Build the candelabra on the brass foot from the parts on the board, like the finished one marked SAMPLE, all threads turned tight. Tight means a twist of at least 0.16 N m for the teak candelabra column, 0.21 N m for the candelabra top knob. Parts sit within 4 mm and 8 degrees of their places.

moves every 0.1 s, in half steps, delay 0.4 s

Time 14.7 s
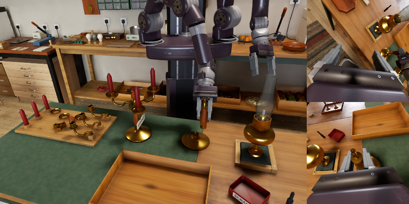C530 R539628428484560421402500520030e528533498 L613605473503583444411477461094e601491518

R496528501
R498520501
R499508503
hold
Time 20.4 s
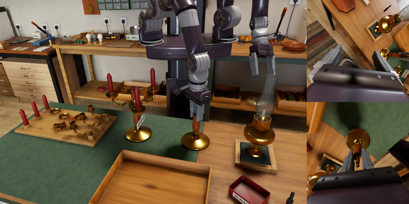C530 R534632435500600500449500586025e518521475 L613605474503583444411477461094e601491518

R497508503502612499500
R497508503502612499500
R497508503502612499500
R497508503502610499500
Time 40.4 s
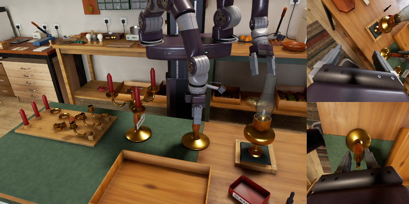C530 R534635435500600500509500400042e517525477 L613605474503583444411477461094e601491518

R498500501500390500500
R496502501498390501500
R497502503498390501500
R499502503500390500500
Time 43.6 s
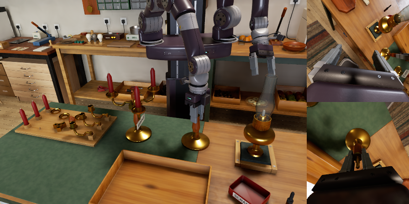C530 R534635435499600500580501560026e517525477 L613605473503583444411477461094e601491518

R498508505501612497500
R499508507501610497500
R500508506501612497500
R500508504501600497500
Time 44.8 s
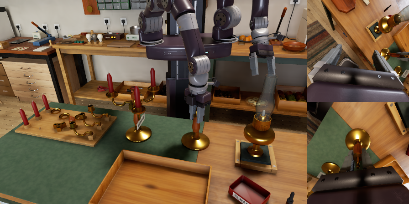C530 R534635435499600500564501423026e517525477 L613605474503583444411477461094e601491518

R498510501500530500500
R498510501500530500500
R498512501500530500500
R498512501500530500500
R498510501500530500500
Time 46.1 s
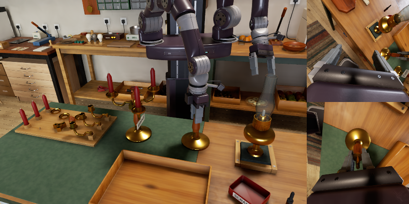C530 R534635435499600500528501404026e517526477 L613605474503583444411477461094e601491518

R499500503500496500500
R499502503500480500500
R499502503498460501500
R498498501497438499500
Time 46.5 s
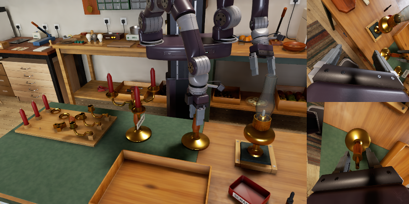C530 R534635435499600501528501404049e517526477 L613605473503583444411477461094e601491518

R498492501500420500500
R497488503500406500500
R499486503500396500500
R499486503500392500500
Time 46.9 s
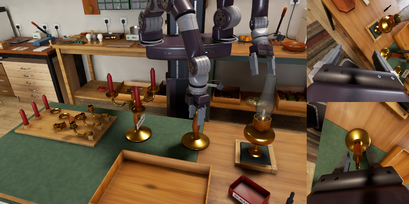C530 R534635435499600500543501410049e517526477 L613605474503583444411477461094e601491518

R499486503500394500500
R498486501498392501500
R498486501498392501500
R499486503500392500500
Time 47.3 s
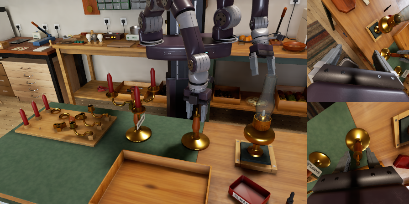C530 R534633435500600500586500448049e517523478 L613605473503583444411477461094e601491518

R497486503501394502500
R497486503499392503500
R499486503498394501500
R499486503500394500500
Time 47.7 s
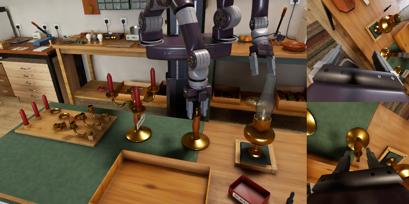C530 R534629435500600499593500537049e516521479 L613605474503583444411477461094e601491518

R498484501500392500500
R498486501500392500500
R499486503500394500500
R499486503498400501500
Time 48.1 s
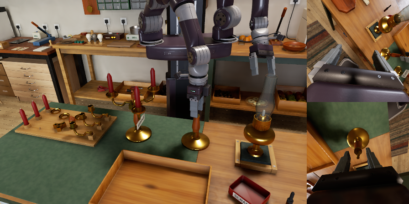C530 R534626435500600499538501592049e516518480 L613605474503583444411477461094e601491518

R496486500498410501500
R487484490496428501500
R472476473491450504500
R448464450483476507500
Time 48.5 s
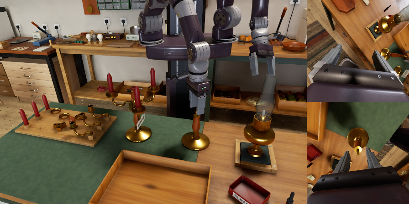C530 R534622435501600500459500591049e515516481 L613605474503583444411477461094e601491518

R427454432480492508500
R417452423475498508500
R414454425473500509504
R408456431476498510500
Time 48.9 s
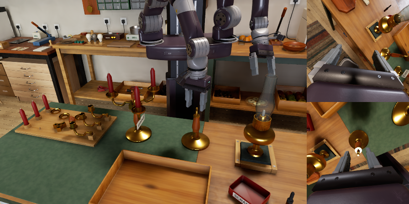C530 R531618432500600497417501556049e513514481 L613605474503583444411477461094e601491518

R401462436476496510506
R395468443474496510500
R394472450475496512504
R397478458478496511500
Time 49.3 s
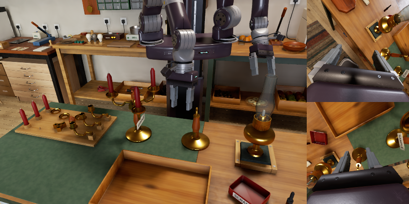C530 R515608416495598480415506552050e505510481 L613605473503583444411477461094e601491518

R402484464480496510504
R411488471480496510500
R409492476480494510504
R396496484480492510500
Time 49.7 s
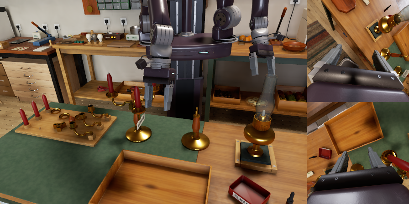C530 R493600403489592463412508547060e495508481 L613605474503583444411477461094e601491518

R385502492479490513503
R380510503479490513500
R384518517479490513500
R389526530481488512500
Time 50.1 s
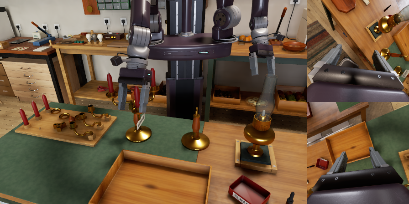C530 R473597396485586451410508542068e486508481 L613605474503583444411477461094e601491518

R401530538485488510500
R422532542488490507500
R434532544490492508503
R432536551492490507500
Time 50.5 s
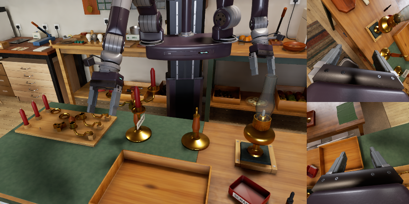C530 R449599396482576437406505533071e473510482 L613605474503583444411477461094e601491518

R426540558492488507500
R420544564492486507500
R417542568492486507500
R420544573492484507500
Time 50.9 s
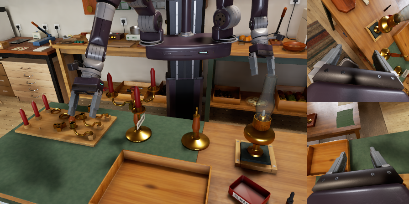C530 R431606405484568429403502524074e461513485 L613605474503583444411477461094e601491518

R426542573493484505500
R434538567497486503500
R443532562497488503500
R450530559499488503500
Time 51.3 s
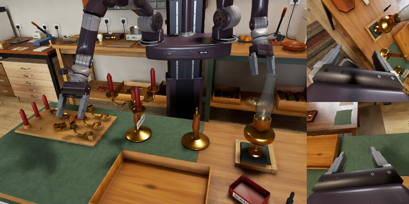C530 R414614418488563424401498514074e446521491 L613605474503583444411477461094e601491518

R449532561499486503500
R443540573498484501500
R440546580500484500500
R444552585501482497500
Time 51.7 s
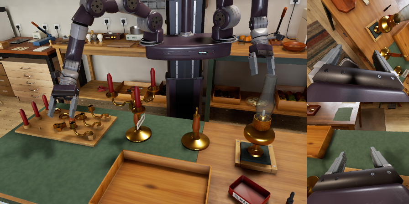C530 R399623432495560420400496503074e432530500 L613605474503583444411477461094e601491518

R453556586501482497500
R461558585502484495500
R470554575502488495500
R479542556503490497500
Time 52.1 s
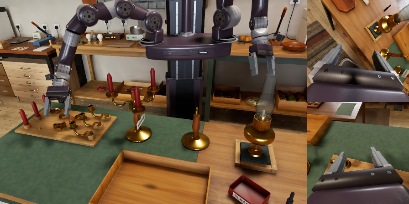C530 R387631447505559420401495491074e421541511 L613605474503583444411477461094e601491518

R488528535502494499500
R495514515500498500500
R500504504
hold
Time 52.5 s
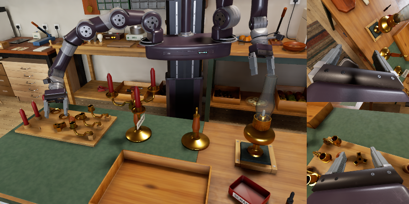C530 R378641463516560421402499479074e414559523 L613605474503583444411477461094e601491518

hold
hold
hold
R504500499
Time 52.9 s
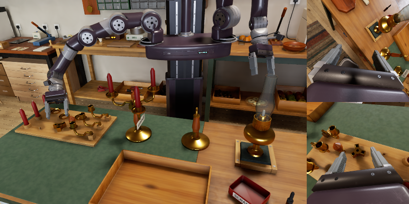C530 R376647470520560423403501475074e413565526 L613605474503583444411477461094e601491518

R506500498
hold
hold
hold
R505516491
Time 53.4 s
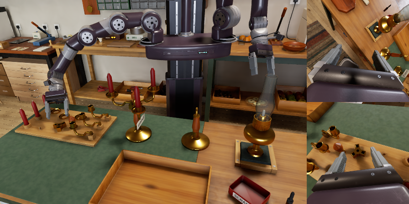C530 R376646470520560423403501475074e413565525 L613605474503583444411477461094e601491518

R508530482501498502500
R508534477
R508532477
R508528482
R506522487
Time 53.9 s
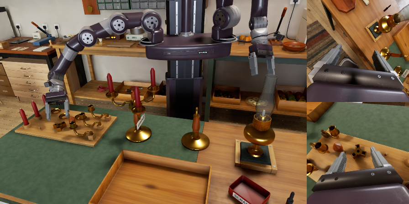C530 R377649468520560423403501475074e414566525 L613605474503583444411477461094e601491518

R503512492
hold
hold
R501502502500500500460
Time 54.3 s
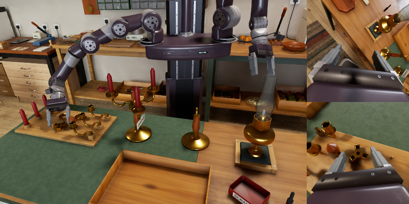C530 R378655464521561423403500474074e416574522 L613605474503583444411477461094e601491518

R501502502500500500460
R500500500500500500460
R502500499500500500490
R502500499500500500490
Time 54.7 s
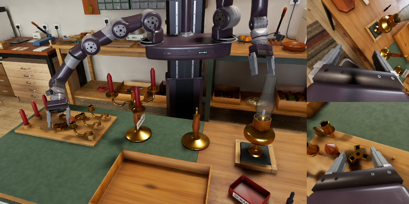C530 R379656463520561423403500474074e416576522 L613605474503583444411477461094e601491518

R503500501498500501490
hold
R501500502
hold
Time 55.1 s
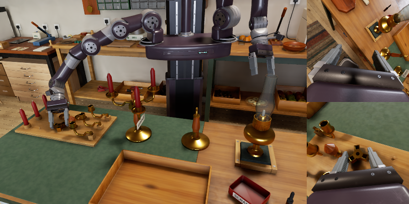C530 R378656463521561423403500474058e416576522 L613605474503583444411477461094e601491518

hold
hold
R500480500
R502456499502500499500
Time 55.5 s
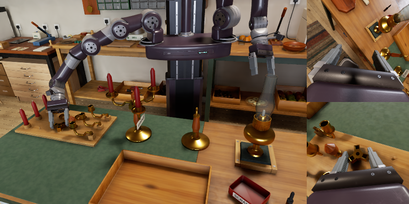C530 R379656463520560423403500474058e416576522 L613605474503583444411477461094e601491518

R509434496504500500500
R519420493507500501500
R532406487512500504500
R541400484516500502500
R544398480516500502500
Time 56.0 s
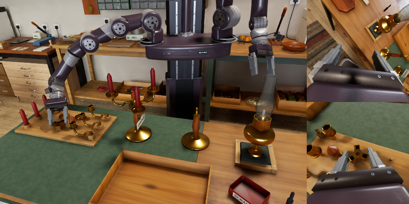C530 R378652463520561423403500475058e415570521 L613605474503583444411477461094e601491518

R546398479517500504500
R555402480517500504500
R565406478514502503500
R573416477513502501500
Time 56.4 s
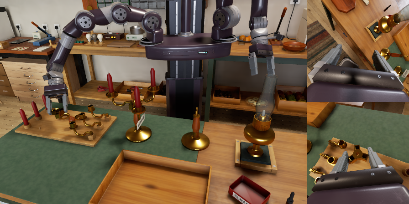C530 R384633460518567428403500476058e417543517 L613605474503583444411477461094e601491518

R579422477511502500500
R585428475509502501500
R585438476509502501500
R581450481506502500500
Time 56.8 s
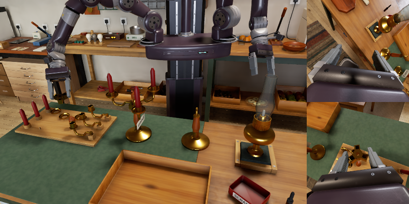C530 R395612456514576437403499477058e429517513 L613605474503583444411477461094e601491518

R577458482504502500500
R581460481504502500500
R591458480
R601460479504502499500
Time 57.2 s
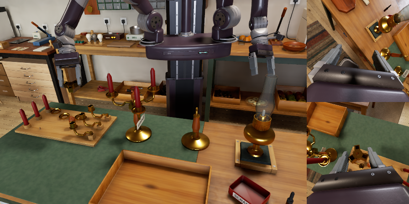C530 R412597450512581443402500479058e444500511 L613605474503583444411477461094e601491518

R608464480504502499500
R612468483502502499500
R611474486502502499500
R605482488502502499500
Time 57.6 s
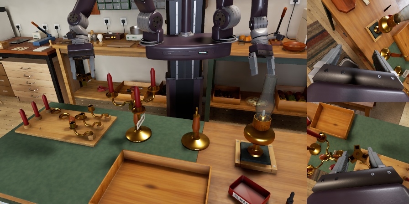C530 R429588446510583445402500481058e458491511 L613605474503583444411477461094e601491518

R596490492
R588494493499502498500
R586500493
R595506494499502498500
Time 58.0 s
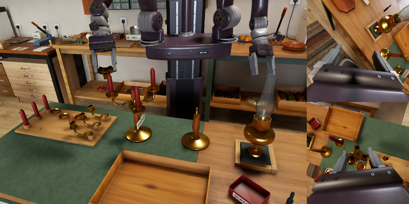C530 R453581442509585448401500483058e473484514 L613605474503583444411477461094e601491518

R605510494497502497500
R612516494495504498500
R612524494
R608532495497502497500
